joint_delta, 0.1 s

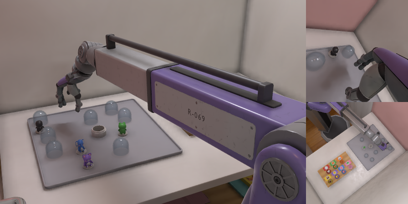R joints 26 86 253 16 -53 -29, 819 -315 90, 0 -1 -100, 100 -6 0, 56, tips 15 12 122, 24 83 123, 6 83 123, -9 32 78, -18 32 70. Torso joints 641. Base. Camera 60 447 605, 44 -78 -43, -87 -49 0

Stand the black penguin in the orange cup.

R467499521522494473501t500500500i500500500m500500500r500500499l500500500 B500500500
